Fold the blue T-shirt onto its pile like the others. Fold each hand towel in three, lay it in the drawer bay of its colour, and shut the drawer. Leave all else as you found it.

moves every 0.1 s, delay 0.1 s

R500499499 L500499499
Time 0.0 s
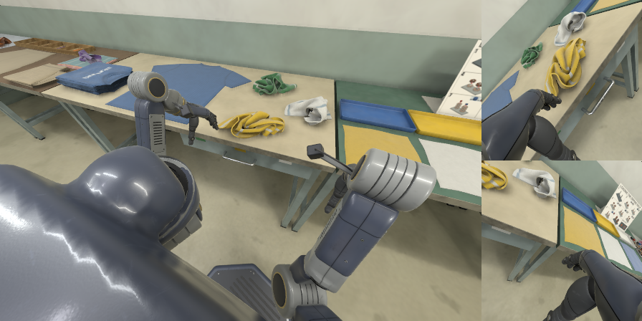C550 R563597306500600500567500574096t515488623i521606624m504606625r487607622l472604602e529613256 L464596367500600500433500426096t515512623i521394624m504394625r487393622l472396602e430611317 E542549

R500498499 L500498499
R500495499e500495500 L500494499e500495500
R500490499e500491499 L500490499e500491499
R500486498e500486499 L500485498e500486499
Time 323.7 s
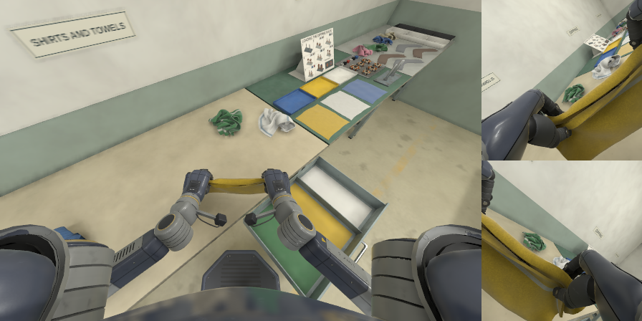C555 R521633322495587550490450586003t515537625i522555626m503555627r488545621l473549610e586622226 L469633322505587550489550414003t517464625i521446627m505447625r488452621l473451609e397615231 E500554

B513500418
B513500419
B513500421
B513500424
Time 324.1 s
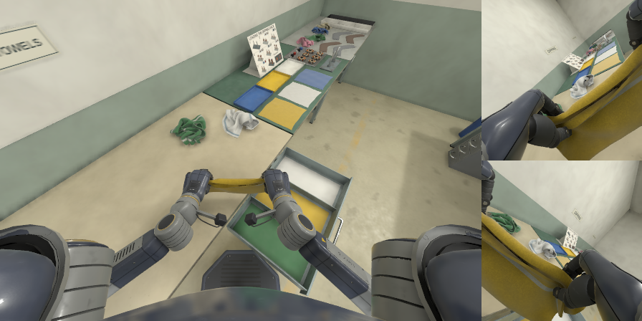C555 R521633322495587550490450586003t515537625i522555626m503555627r488545621l473549610e586622226 L469633322505587550489550414003t517464625i521446627m505447625r488452621l473451609e397615231 E500554

B512500427
B512500430
B511500433
B510500437
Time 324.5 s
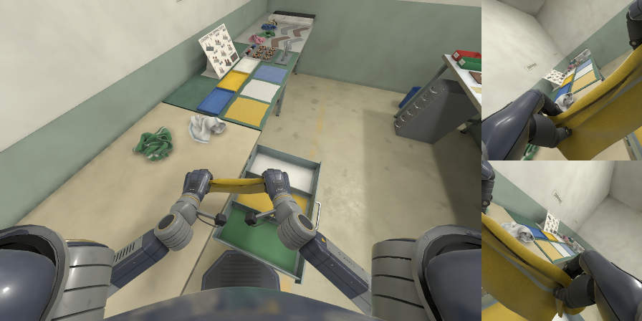C555 R521633322495587550490450586003t515537625i522555626m503555627r488545621l473549610e586622226 L469633322505587550489550414002t517464625i521446627m505447625r488452621l473451609e397615231 E500554

B509501442
B509501448
B508500453
B507500459
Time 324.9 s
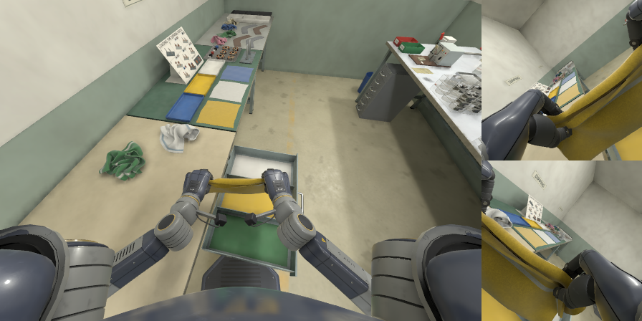C555 R521633322495587550490450586003t515537625i522555626m503555627r488545621l473549610e586622226 L469633322505587550489550414002t517464625i521446627m505448625r488452621l473451609e397615231 E500554

B506500465
B505500472
B503500478
B502500485
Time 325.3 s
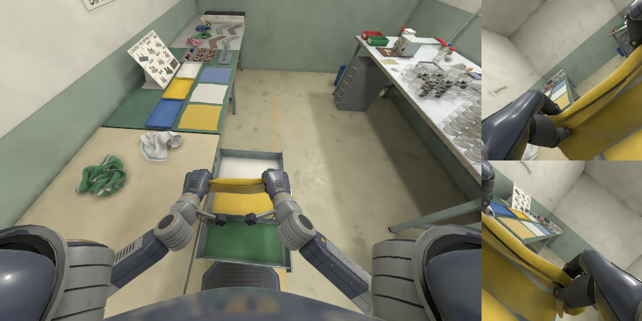C555 R521633322495587550490450586003t515537625i522555626m503555627r488545621l473549610e586622226 L469633322505587550489550414002t518464625i521446627m505448625r488452621l473451609e397615231 E500554

B502500492
hold
hold
hold
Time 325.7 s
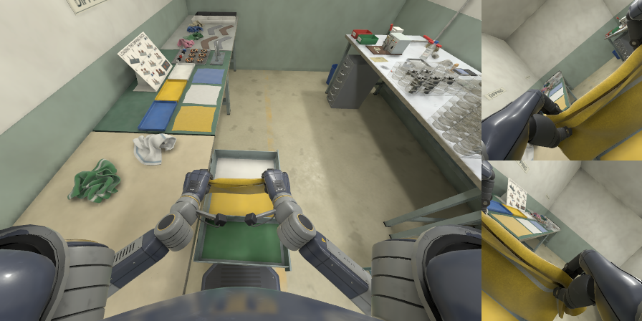C555 R521633322495587550490450586003t514537625i522555626m503555627r488545621l473549610e586622226 L469633322505587550489550414002t518464625i521446627m505448625r488452621l473451609e397615231 E500554

hold
hold
hold
hold
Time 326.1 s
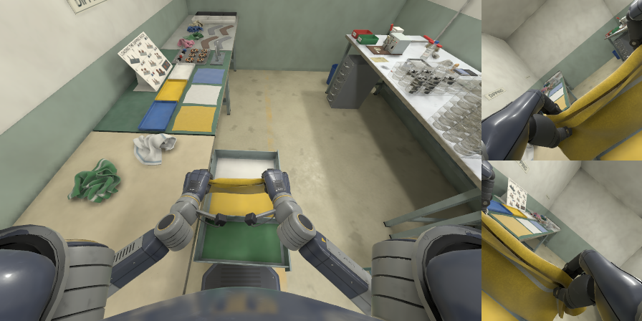C555 R521633322495587550490450586003t514537625i522555626m503555627r488545621l473549610e586622226 L469633322505587550489550414002t518464625i521446627m505448625r488452621l473451609e397615231 E500554

hold
R502502503 L502502503
R505506506 L504505508
R507511510500501500500 L507509513500501500500
R508514513 L509513516500502500500
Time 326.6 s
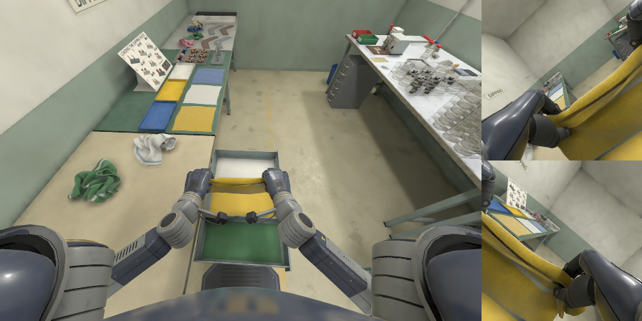C555 R522634324495587550490450586003t514537625i522555626m503555627r488545621l473549610e586622226 L470634324506587550489550414002t518464625i521446627m505448625r488452621l473451609e399616232 E500554

R509516514500501501500 L510515516
R509516513500502501500 L509516515500501500500
R508517513 L509517514
R507518512 L508517514501502500500
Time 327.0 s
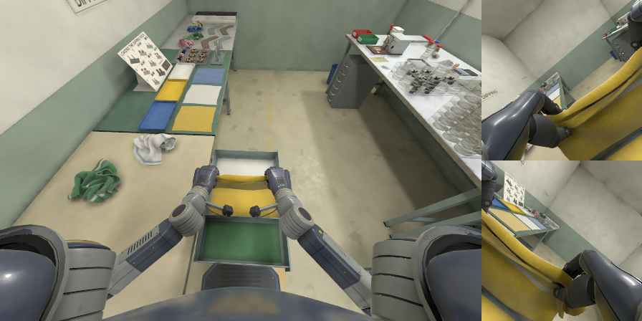C555 R526641330495587550492450586003t514537625i522555626m503555627r488545621l473549610e584623225 L474641332507587549487550414002t518464625i521446627m505448625r488452621l473451609e405621235 E500554

R506519511500501500500 L507518514
R504520511500502500500e494504504 L505520514
R503520512 L503521513500501499500
R502520511 L501521512
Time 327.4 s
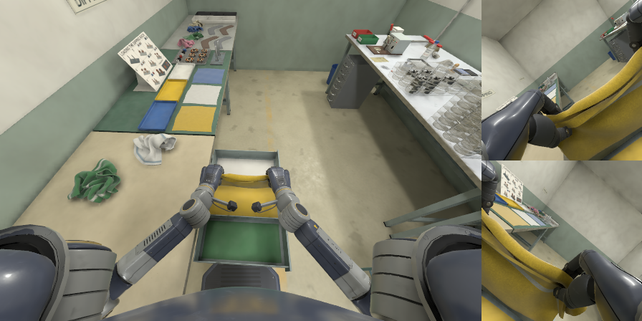C555 R528650336496587550493450586003t514537625i522555626m503555627r488545621l473549610e581624226 L477650338507587550486550415002t518464625i521446627m505448625r488452621l473451609e411625237 E500554

R501521510499501500500 L500522510499501500500
R501522509 L500523508
R500523509499500500500 L500523508499500500500
R500523508 L500522507498500500500
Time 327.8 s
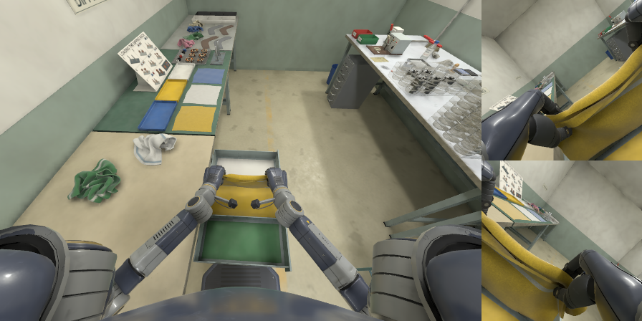C555 R529660341497587549494451587003t514537625i522555626m503555627r488545621l473549610e577627228 L477660343508587548485549414002t518464625i521446627m505448625r488452621l473451609e415627238 E500554

R500518506499500500500 L501518505
R500513503 L501513503
R500506500499500500500 L500506501
R500501499
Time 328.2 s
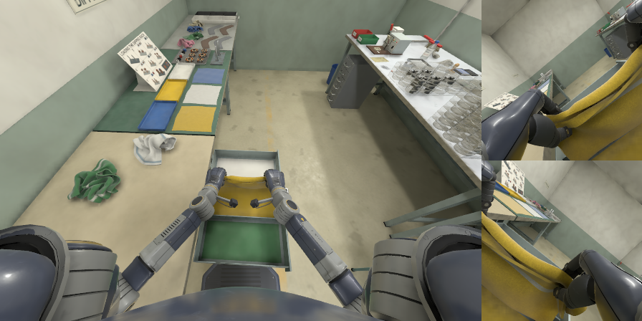C555 R529669344497588547494452588003t514537625i522555626m503555627r488545621l473549610e572629229 L478669346508588547485547413002t518464625i521446627m505448625r488452621l473451609e420629238 E500554

hold
hold
hold
hold
